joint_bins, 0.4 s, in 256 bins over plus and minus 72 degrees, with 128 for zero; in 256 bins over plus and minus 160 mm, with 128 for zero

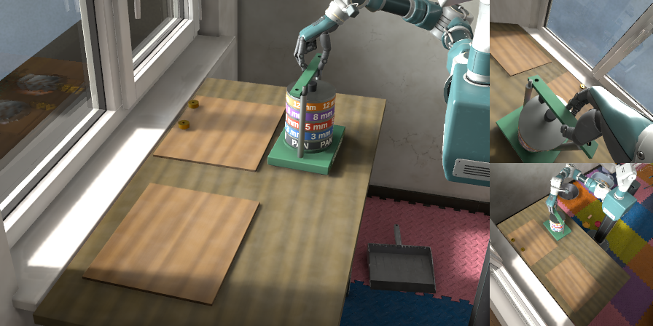R joints 89 84 -68 113 96 -71 16, 475 -293 256, -3 13 -99, 95 30 1, 27, tips 17 25 124, 24 70 127, 7 63 126, -10 43 56, -22 42 51. Torso joints 651. Base. Camera 189 1451 1052, 22 -81 -54, -96 -27 0

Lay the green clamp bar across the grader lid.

128 129 128 129 128 128 129 31 128 128 128 128 128 128 128 128 128 128 128 128 128 128 128 128 128 128 128
